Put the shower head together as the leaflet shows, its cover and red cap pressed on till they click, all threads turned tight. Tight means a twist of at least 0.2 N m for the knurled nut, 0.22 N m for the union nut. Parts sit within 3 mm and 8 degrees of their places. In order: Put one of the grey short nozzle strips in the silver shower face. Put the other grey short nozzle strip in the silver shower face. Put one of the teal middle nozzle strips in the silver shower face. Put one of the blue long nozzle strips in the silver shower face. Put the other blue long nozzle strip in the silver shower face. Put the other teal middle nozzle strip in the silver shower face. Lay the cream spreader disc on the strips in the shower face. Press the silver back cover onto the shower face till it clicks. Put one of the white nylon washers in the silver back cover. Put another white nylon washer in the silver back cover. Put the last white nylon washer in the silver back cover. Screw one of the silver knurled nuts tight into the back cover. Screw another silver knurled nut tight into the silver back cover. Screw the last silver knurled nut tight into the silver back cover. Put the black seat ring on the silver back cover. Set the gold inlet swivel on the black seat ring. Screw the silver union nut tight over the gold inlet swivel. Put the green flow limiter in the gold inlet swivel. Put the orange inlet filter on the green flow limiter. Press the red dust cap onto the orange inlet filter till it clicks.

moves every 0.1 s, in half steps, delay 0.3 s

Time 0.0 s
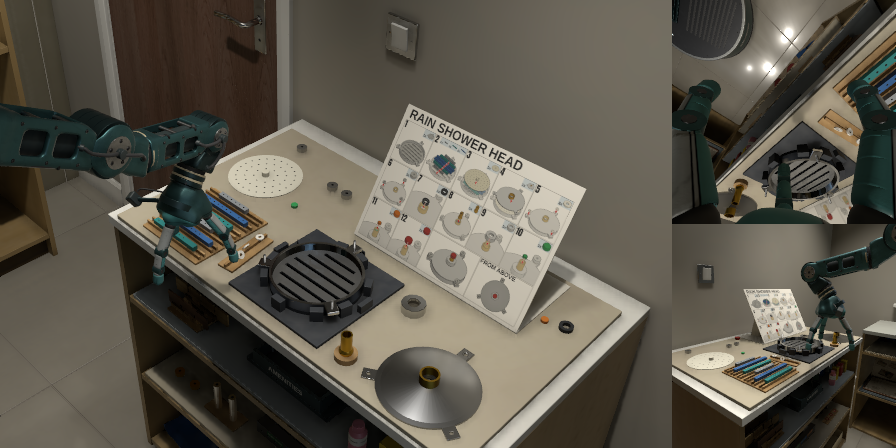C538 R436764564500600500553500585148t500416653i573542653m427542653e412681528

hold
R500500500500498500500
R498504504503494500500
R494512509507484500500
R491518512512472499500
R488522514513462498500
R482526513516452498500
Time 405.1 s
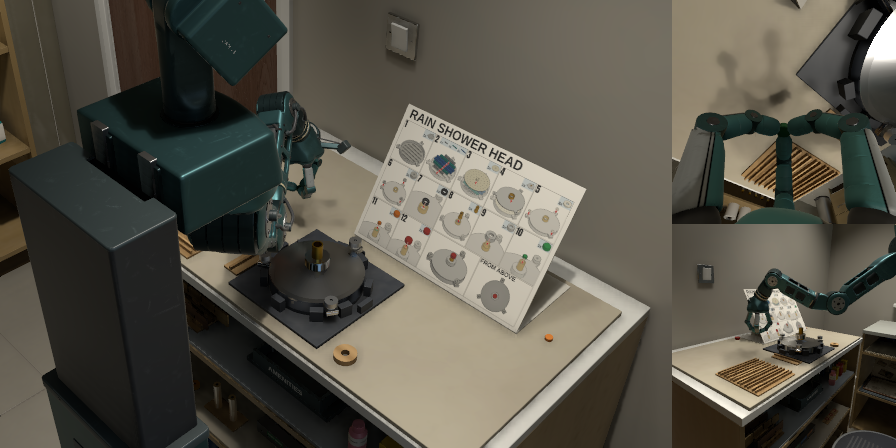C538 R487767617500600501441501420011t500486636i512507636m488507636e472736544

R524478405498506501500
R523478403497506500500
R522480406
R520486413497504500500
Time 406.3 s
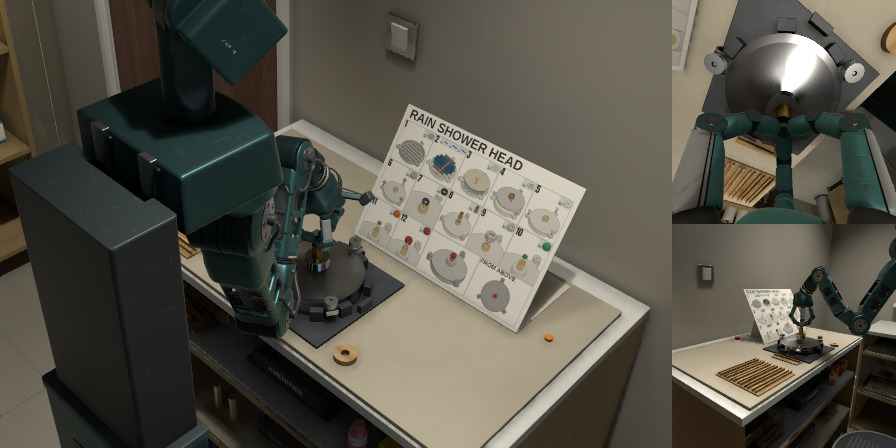C538 R496763575500600500435500424011t500486636i512507636m488507636e475754518

R501508502
R501508502
R500506500
hold
hold
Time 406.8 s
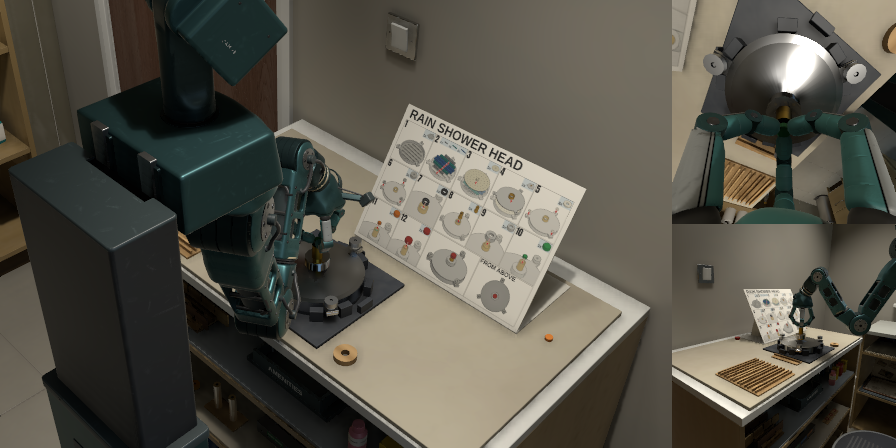C538 R496764575500600500435500424011t500486636i512507636m488507636e475754517

hold
Ri499499499m501499499
Rt500499500i499500500m501500500
Ri501500500m499500500
Rt500498500i502501500m498501500
Rt500498500i502501500m498501500
Rt500497500i503502500m497502500
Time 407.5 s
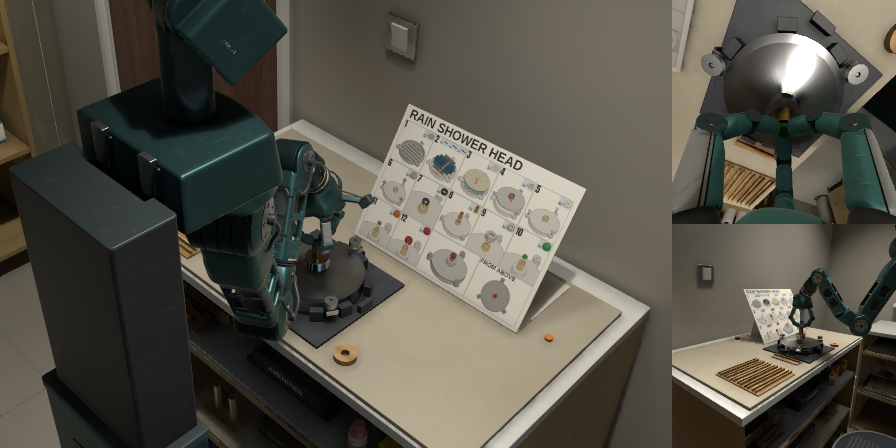C538 R496765575501600500435500424012t500485636i512507636m488507636e475755517

Rt500496500i504502500m496502500
hold
hold
hold
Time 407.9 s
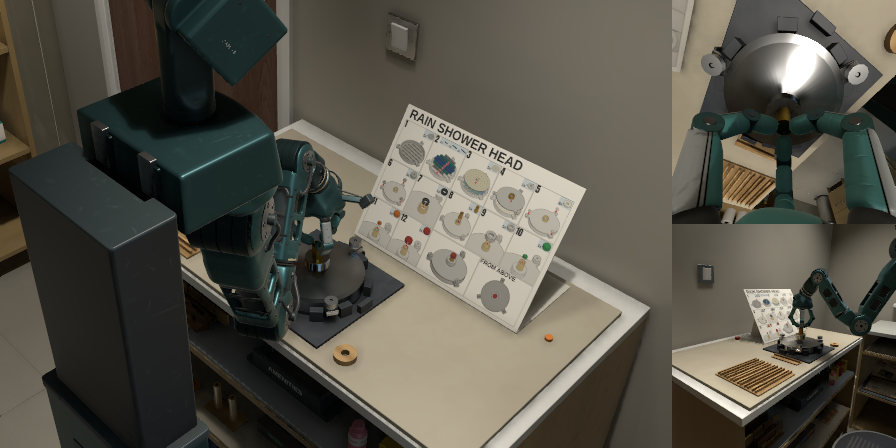C538 R496765575501600500434500424017t500482636i515508636m486508636e475755517

hold
hold
R510492497500504500500t500497500i502501500m497502500
R524484492500510500500
R551486484500518500500i502501500
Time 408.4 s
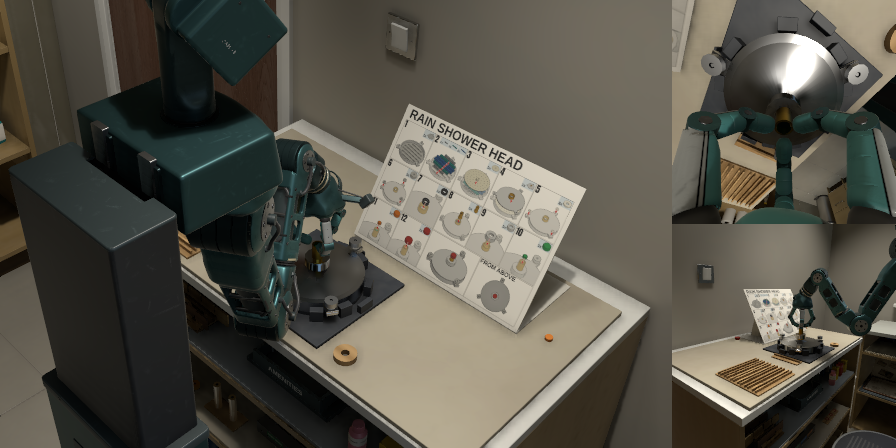C538 R496765575501600500434500424023t500480636i517510636m483510636e475755517

R576492478500526500500
R592492473500532500500
R600492470500536500500
R602492469500538500500
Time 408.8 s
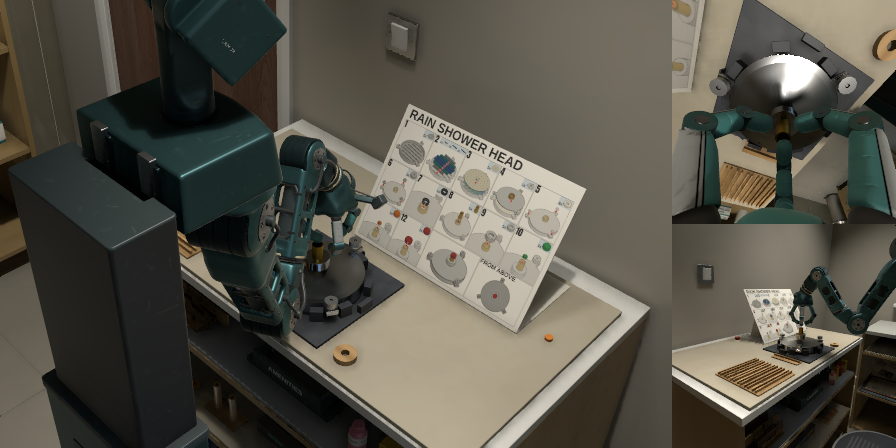C538 R507762572500600500425500434028t500477636i519511636m480511636e479754518

R599494469500536500500
R600492470499536498500
R600492470499536498500
R600492470499536498500
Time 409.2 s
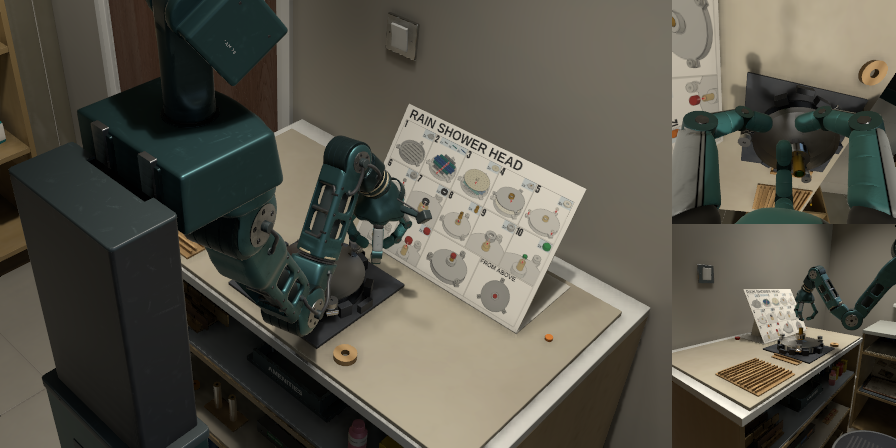C538 R529761565499600500410499457029t500477636i519511636m480511636e490751519

R600494470500536497500
R600492470500536497500
R599492469500536500500
R600492470500536500500
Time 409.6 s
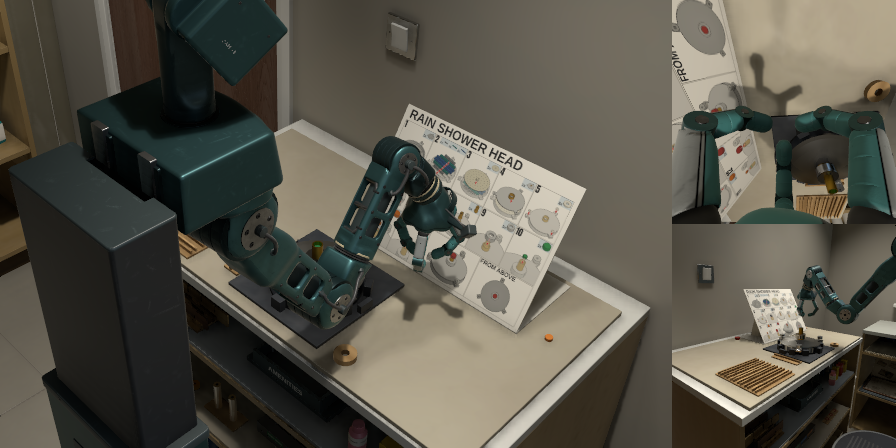C538 R551759558500600500401500483029t500477636i519511636m480511636e501746519

R600492470500536497500
R600492470500536497500
R600492470500536497500
R600492470499536498500
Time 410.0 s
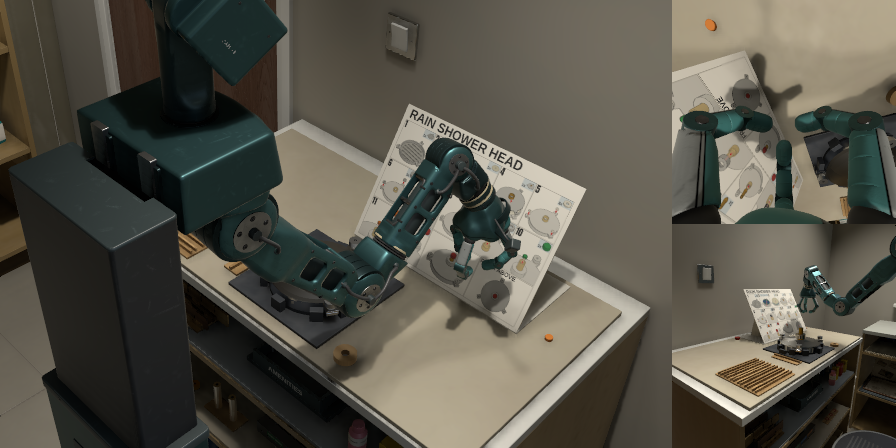C538 R573757551499600500401499511029t500477636i519511636m480511636e514738520

R598492471499536498500
R594492472500534497500
R586494475500530497500
R566494481502524499500
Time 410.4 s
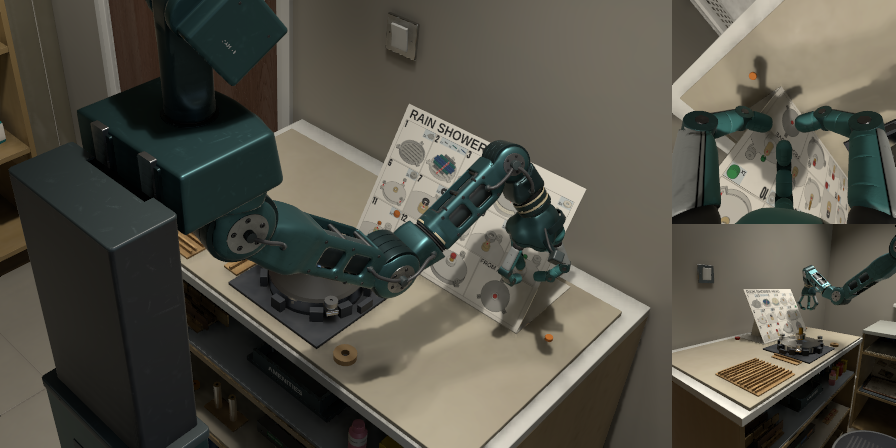C538 R595756544499600499408499538029t500477636i519511636m480511636e528724519

R542496489502516499500
R520498497500508497500
hold
hold
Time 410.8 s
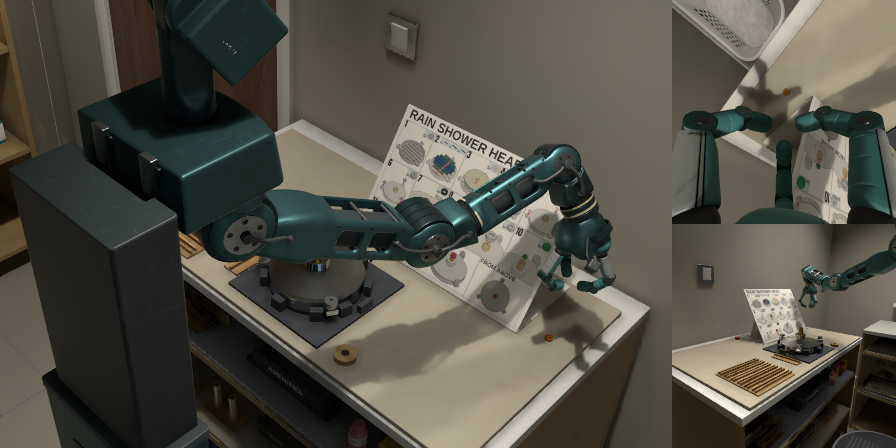C538 R610755539499600500416499555029t500477636i519511636m480511636e538709519

hold
R500502500
R500510500
R500524500e500518500
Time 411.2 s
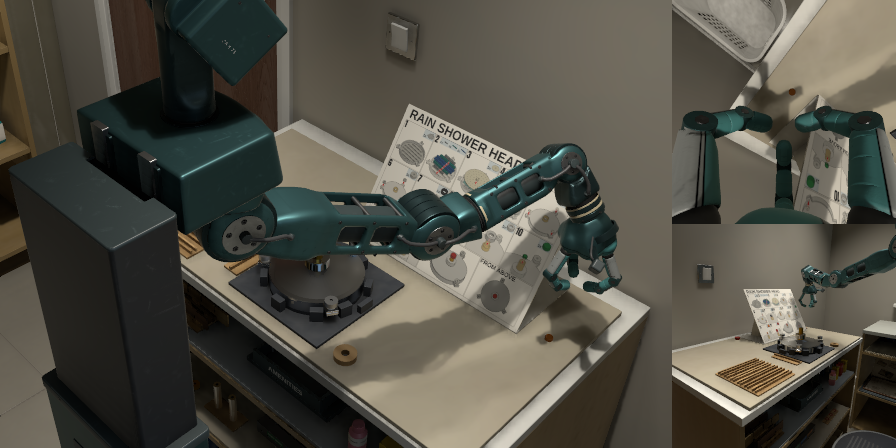C538 R611755540500600500417500555029t500477636i519511636m480511636e538708519

R500540500e500534500
R500546500e500542500
R500542500e500540500
R500536500e500536500
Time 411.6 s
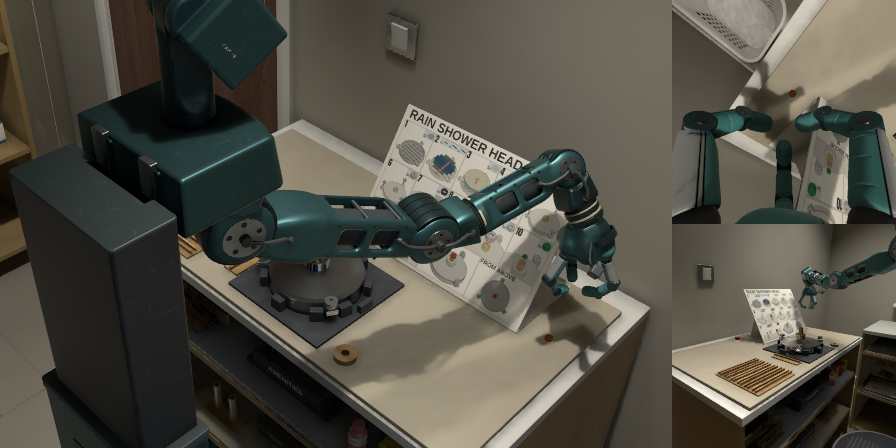C538 R611760539500600500417500555029t500477636i519511636m480511636e538712519

R500532500e501534502
R500532500e501534502
R500534500e501536502
R500528500e501534502
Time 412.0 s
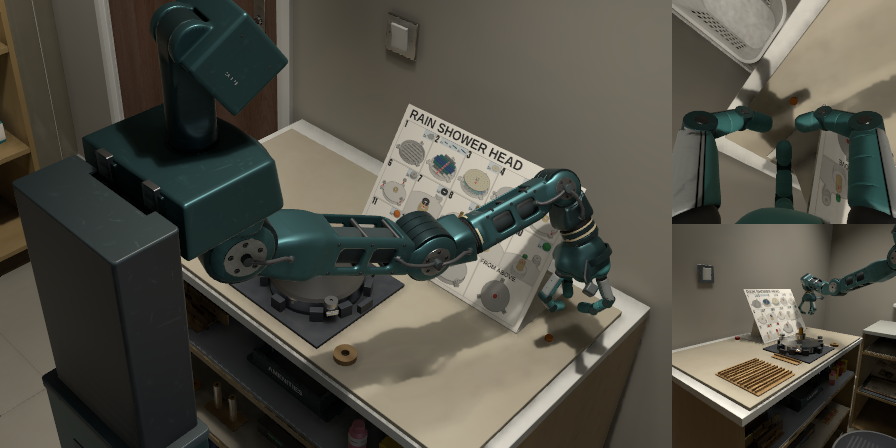C538 R611769539500600500417500555029t500477636i519511636m480511636e538720519

Re501522502
hold
hold
hold
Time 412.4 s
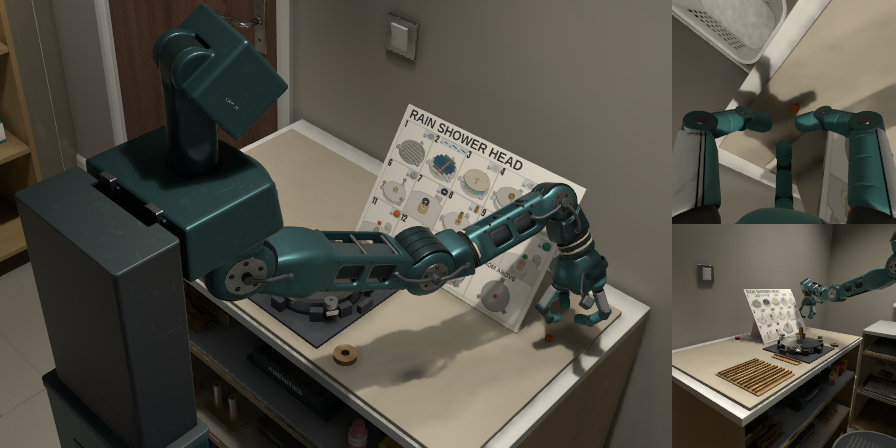C538 R611774540500600500417500555029t500477636i519511636m480511636e538727519

hold
R494510505
R484520509
R478530511
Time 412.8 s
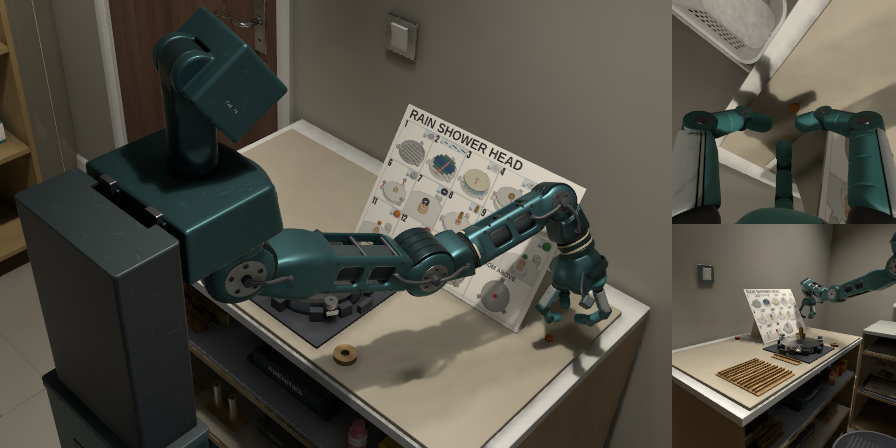C538 R611774539500600500417500555029t500477636i519511636m480511636e538727519

R480536513
R487532510
R497524502
R499514498
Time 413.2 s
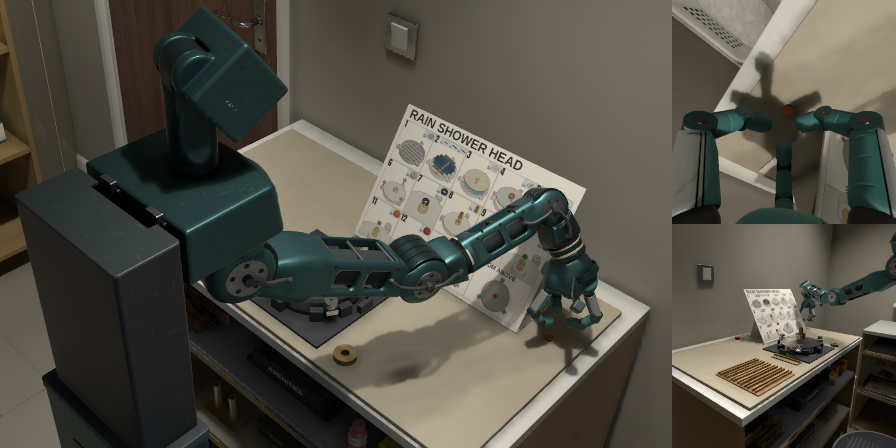C538 R607780542500600500417500555029t500477636i519511636m480511636e535732520

hold
R500500500
hold
R500502500500502500500
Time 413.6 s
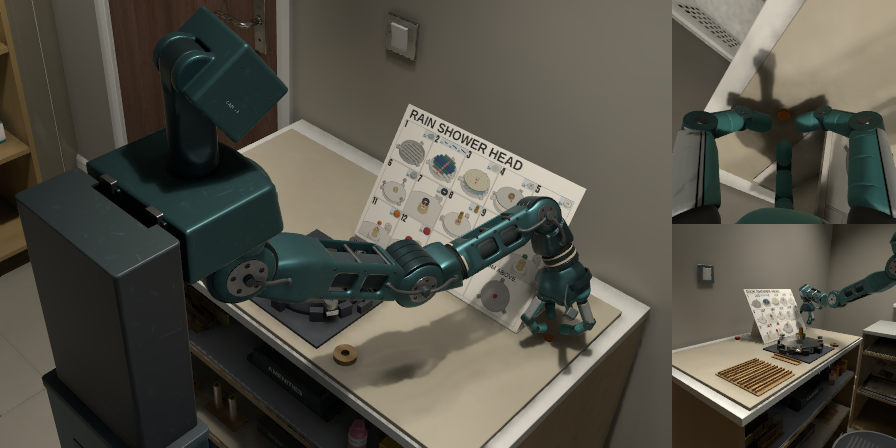C538 R606784542500600500417500555029t500477636i519511636m480511636e534734520

R500512500500510500500
R500522500500516500500
R500530500500516500500
R500534500500514500500
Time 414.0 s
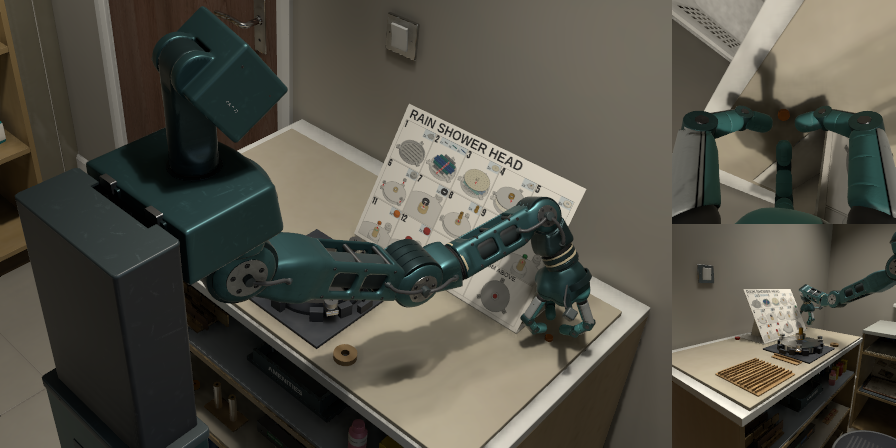C538 R606785542500600500419500558029t500477636i519511636m480511636e534733520

R500528500
R500516500
R500506500500500500500
R500502500
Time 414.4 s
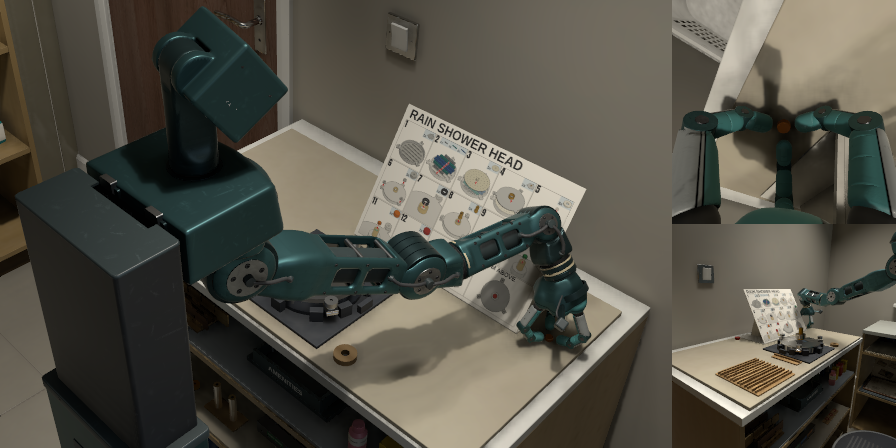C538 R606791542500600500425500566029t500477636i519511636m480511636e535730521

Rt500500501
hold
Rt500503501i498499501m502499501
Rt500505500i496498500m504498500
